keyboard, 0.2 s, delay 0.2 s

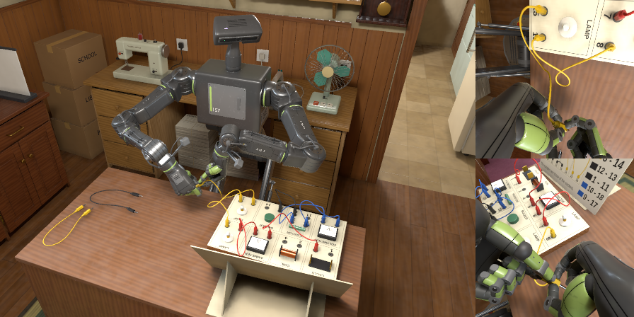R -132 918 1104, 43 75 51, 41 35 -84, 1, tips 18 34 106, 19 56 107, 6 45 63, -10 43 56, -22 41 51. L -118 896 1105, -79 58 -22, -44 -78 -45, 0, tips 14 -36 123, 19 -57 125, 7 -43 65, -10 -41 57, -21 -40 52. Base. Camera 1827, 1 58 82, 100 -1 0

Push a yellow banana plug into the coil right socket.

R> z6 thumb 1 -5 2 index -1 5 0
